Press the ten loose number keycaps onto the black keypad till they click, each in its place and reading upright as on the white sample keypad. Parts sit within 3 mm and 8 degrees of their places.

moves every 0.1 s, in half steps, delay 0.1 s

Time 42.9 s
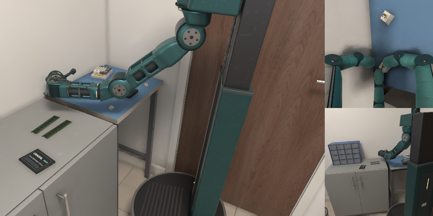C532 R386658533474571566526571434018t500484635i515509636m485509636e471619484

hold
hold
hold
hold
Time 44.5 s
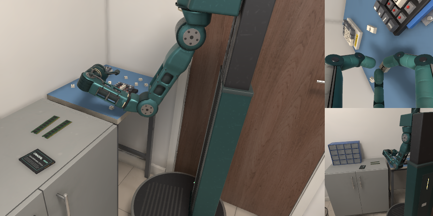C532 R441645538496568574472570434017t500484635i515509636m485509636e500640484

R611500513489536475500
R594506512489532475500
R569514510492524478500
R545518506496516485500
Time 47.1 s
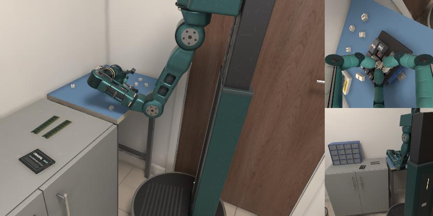C532 R468648541531571563469570436017t500484635i515509636m485509636e507642487

R500514500
R500514500
R500512500
R500510500
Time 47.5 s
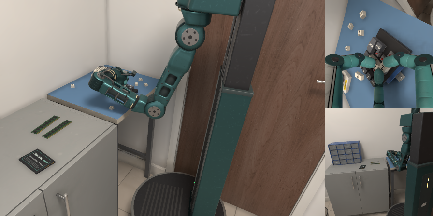C532 R468650541528571565468570437017t500484635i515509636m485509636e509643487

R500506500501500502500t500499500i499499499m502499498
Rt500497501i501500500m499500500
Rt500496502i502501501m498501501
Ri502501501m497502501
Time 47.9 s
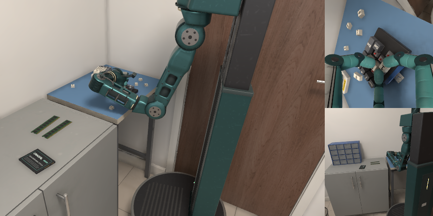C532 R468651541527571565468571437018t500483635i516509636m485509636e509643487

Rt500498501
Rm499501500
hold
hold
R488480502500496503500t500498500i502501500m498501500
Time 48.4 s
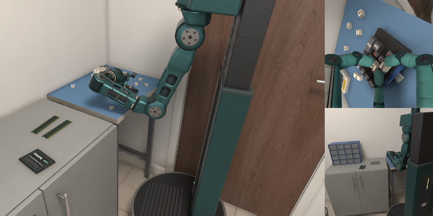C532 R468651541527571565468571437024t500480637i517510637m482510637e509643487

R470462505500492506500
R436462508499480511500t500498500
R404476511500470516500
R383488513499462517500
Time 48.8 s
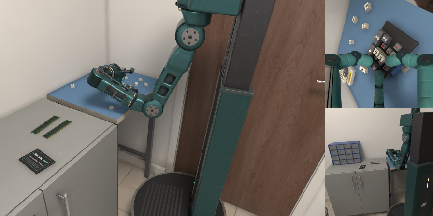C532 R461646542520572567469569435027t500478637i519511637m481511637e505642487

R374496515496458514500
R372502517492456506500
R372506517490454501500
R371508518487454490500
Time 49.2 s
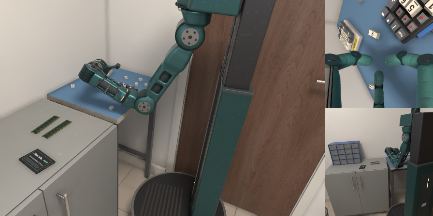C532 R436644545495574567483565426028t500478637i519511637m480511637e496638488

R374512518483456483500
R388516516483460480500
R405522515484466482500
R432526510488474486500
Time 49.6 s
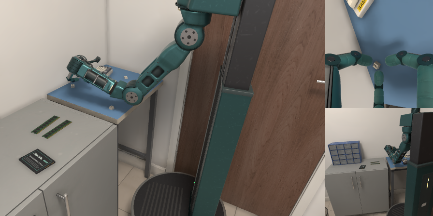C532 R410647548485582555513556418028t500478637i519511637m480511637e483630492

R458528507492484491500
R481520503496492495500
hold
hold
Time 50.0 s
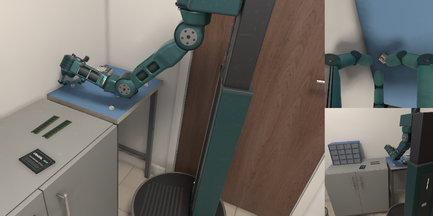C532 R400652549485587548528550418028t500478637i519511637m480511637e477624495

hold
R498512507
R496524511
R496526514
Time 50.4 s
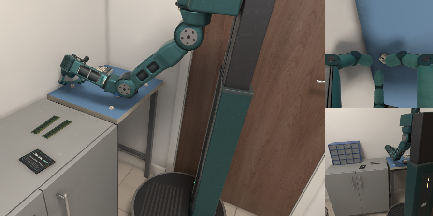C532 R399654550485587547528550418028t500478637i519511637m480511637e477624496

R496522514
R498516510
R497510505
R498504501
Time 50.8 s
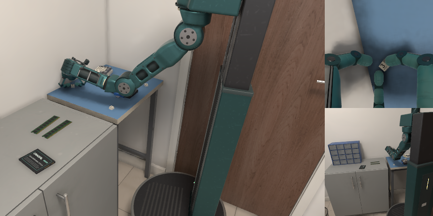C532 R399658552485587547528550418028t500478637i519511637m480511637e477624497

hold
hold
Rt500504500i497499500m503498500
Rt500506500i496497500m505497500
hold
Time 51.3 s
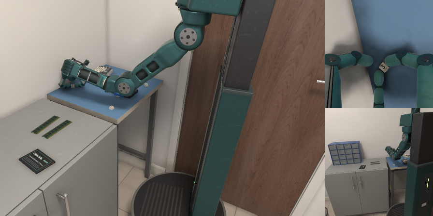C532 R399658552484587547528550418025t500480637i518510637m482511637e477624497

Rt500501499i498499499m502499499
Rt500502498i496498497m504498497
Rt500500499i499499499m502499499
Rt500502499i496498498m504497498
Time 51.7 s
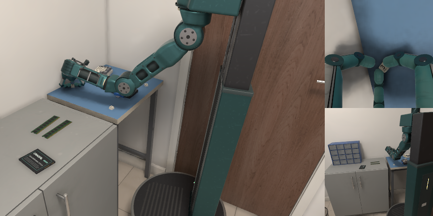C532 R399658552484587547528550418018t500484635i515509636m485509636e477624497

hold
hold
hold
R503478500499506508500
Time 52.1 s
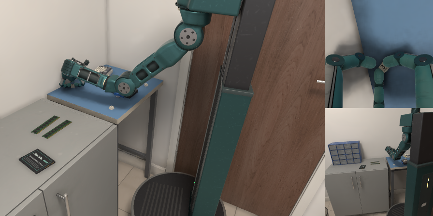C532 R399658552484587547528550418017t500485635i515509636m485509637e477624497

R508458501499514517500
R516454500499526530500
R521464497498538541500
R526472496496544551500
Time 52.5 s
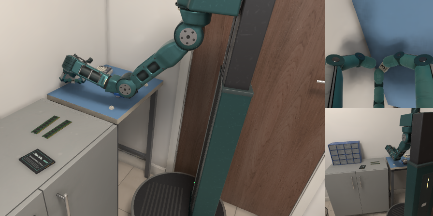C532 R401651552477584549509552415017t500485635i515509636m485509637e478625496

R527478498493544553500
R528482499490544556500
R528484499488544557500
R528486499487542556500
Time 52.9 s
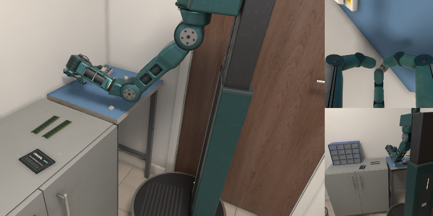C532 R406646552462575554463541417017t500485635i515509636m485509637e482629495

R527488498484540555500
R527490498481538555500
R527492498478536558500
R528490499478534558500
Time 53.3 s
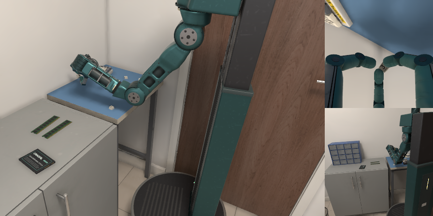C532 R411643552450564558430510429017t500485635i515509636m485509637e487632494

R528492499475534558500
R528492499473532557500
R527492498471530559500
R528492499470528557500
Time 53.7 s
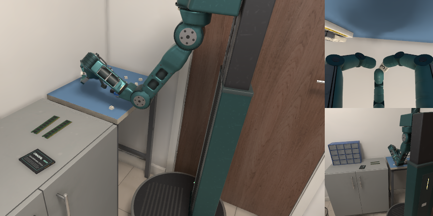C532 R417641551439551561421466450017t500485635i515509636m485509637e494636494

R530494498467528557500
R530494498464526557500
R530494498461524556500
R531494500460522555500
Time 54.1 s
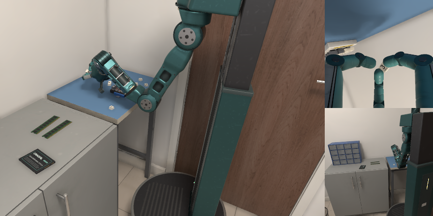C532 R423639551432538563439423481017t500485635i515509636m485509637e504641495

R531496500459522553500
R531496500456520550500
R530494498453518550500
R530494498451518550500
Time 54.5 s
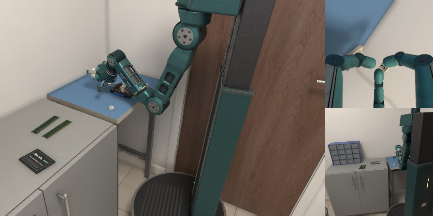C532 R429638551429532563467406511017t500485635i515509636m485509637e511643495

R533496498449518548500
R533498498449518546500
R531498497447518543500
R530496498446520541500
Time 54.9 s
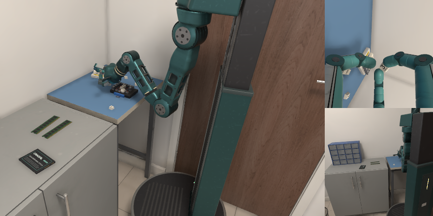C532 R436637550427530561503412547017t500485635i515509636m485509637e520645494

R530496498443520538500
R533498498442520536500
R533498498440522535500
R530498498441524532500
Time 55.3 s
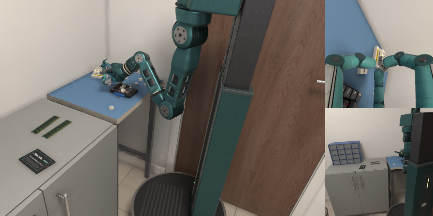C532 R443637550427535559533443575017t500485635i515509636m485509637e527646492

R530500498440524528500
R530500498440526525500
R528500499441528524500
R528500499440530522500
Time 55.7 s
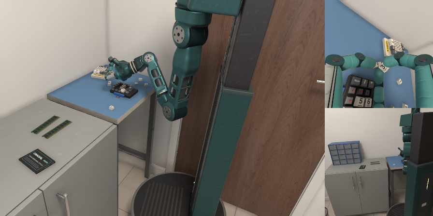C532 R449637550430546555555486582017t500485635i515509636m485509637e530646490

R528502499440532519500
R528502499440534516500
R528504499439536515500
R528504499441538511500
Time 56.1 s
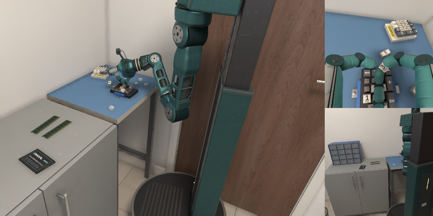C532 R455638549435559548572527564017t500485635i515509636m485509637e533647487

R528506499442540510500
R527506501444542508500
R527508501443544507500
R526512499444546503500
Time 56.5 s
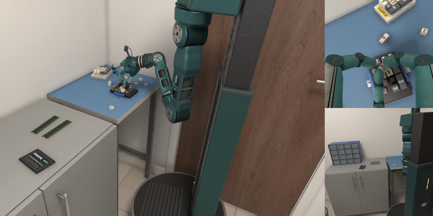C532 R461639549443573538582552524017t500485635i515509636m485509637e534647485

R526514499449546502500
R523518499453544500500
R518522500460538500500
R513530500470528499500
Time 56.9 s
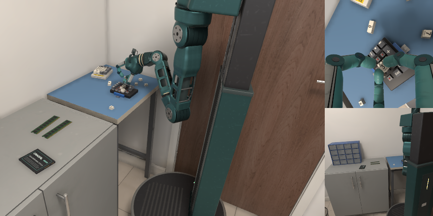C532 R466643549452584526582554479017t500485635i515509636m485509637e533647486

R510534499482518500500
R504524499492510499500
R502510499
hold
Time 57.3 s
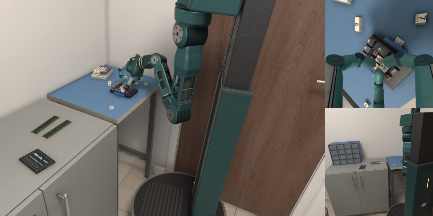C532 R468648548455587522578550463017t500485635i515509636m485509637e535647484

hold
R500504500494498502500
R502508499488496505500
R502510499491498505500
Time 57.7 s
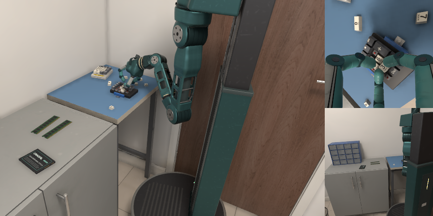C532 R468649548454587519578550462017t500485635i515509636m485509637e535647484

R500510500
R500510500
R500508500
Rt500499500i497499498m503499498
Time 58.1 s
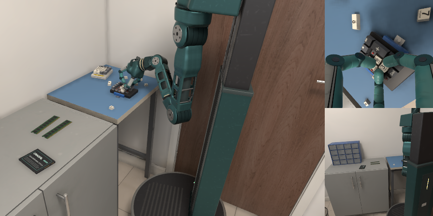C532 R468651548452586517577550461017t500485635i515509636m485509637e535647483

Rt500496501i501500500m500500499
Rt500495502i502501501m498501500
Ri503502501
Rm498501500
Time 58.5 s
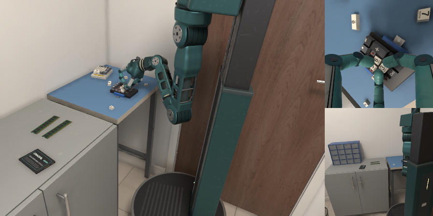C532 R468651548453586517578550462020t500481636i515509635m484509637e535647483

Ri504502502
Ri504502502
Ri504503503
Ri505503503
hold
Ri505503503
R500498500i505503503
R500488500e500484500
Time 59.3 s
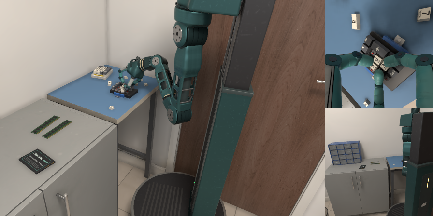C532 R468651548453586517578550462023t500480637i517510635m482510637e535647483

R500474500i505503503e502470499
R500462500i501500501e502458499
R500454500i498499499e500458503
R500446500i497498498e495456507
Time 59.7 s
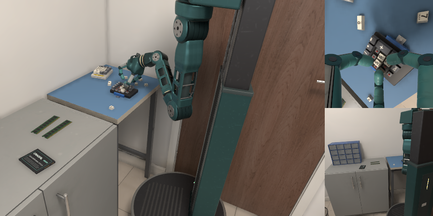C532 R468644548453586517578550461027t500480637i521512638m482510637e535640483

R500448500e495456507
R500454500i498499499e498456504
R500456500e498458501
R500460500e500458500
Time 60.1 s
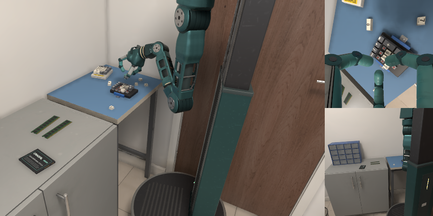C532 R468635548453587517578550461025t500480637i518510637m482510637e534633484

R500458500e500458500
R500460500e500456500
R500458500e500458500
R500460500e500458500
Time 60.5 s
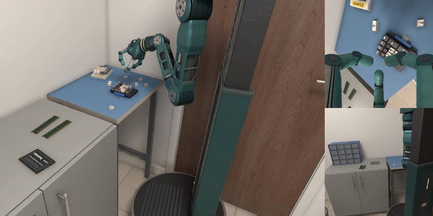C532 R468625548453586517578550461024t500480637i518510636m482510637e534622484

R500458500e498458501
R500460500e500458500
R500460500e500458500
R500460500e500458500
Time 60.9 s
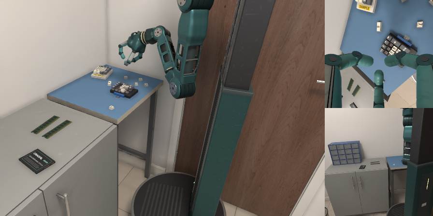C532 R468617548453586517578550461024t500480637i518510636m482510637e534616484

R500458500e500458500
R500458500e500458500
R500460500e500458500
R500460500e500458500
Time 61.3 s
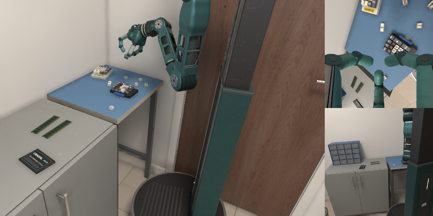C532 R468609548453586517578550461024t500480637i518510636m482510637e534607484

R500464500e500458497
R500472500e505458493
R499482498e503470495
hold
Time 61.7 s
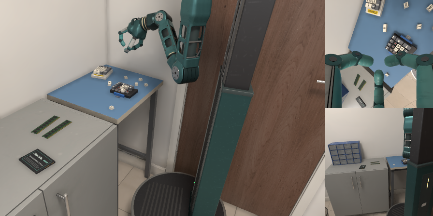C532 R468602548453586517578550461024t500480637i518510636m482510637e535598483

hold
hold
hold
R489520509499498498500t500499500i501501500m499500500
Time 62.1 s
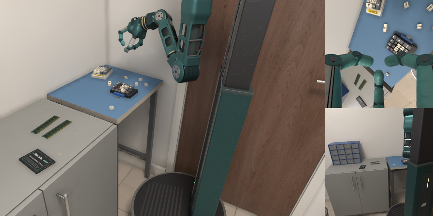C532 R468602548453586517578550461024t500480637i518510636m482510637e535597483

R477544517497498497500t500498500m499501500
R462570527494498492500
R453584535491498487500
R446596538485496479500
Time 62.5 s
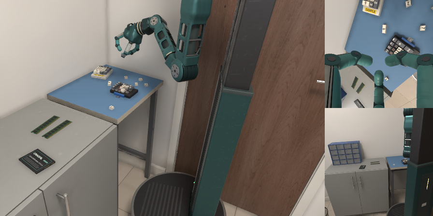C532 R463612552456589513580546461027t500478637i519511636m481511637e534597485

R443600541478496471500
R446598541470498465500
R449594538468498462500
R458582531469498463500
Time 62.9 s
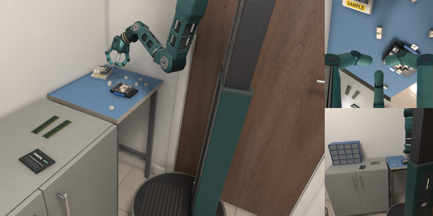C532 R451635561479598492589516457027t500478637i519511636m481511637e518593506

R467570523474498467500
R476558518481498474500
R482548513484500482500
R490538506490500488500
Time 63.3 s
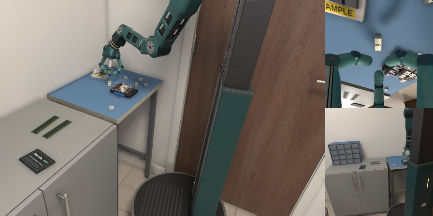C532 R446647564497597478590493458027t500478637i519511636m481511637e507586517

R495528504495500494500
R498516501
R500506500500500500500
hold
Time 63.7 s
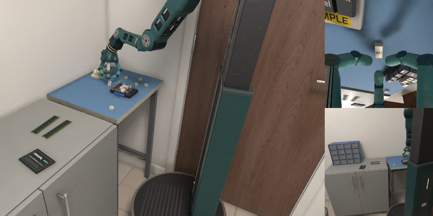C532 R445652565502596474590487458027t500478637i519511636m481511637e502581523

hold
R502512496
R501524492
R501528489
R501524492
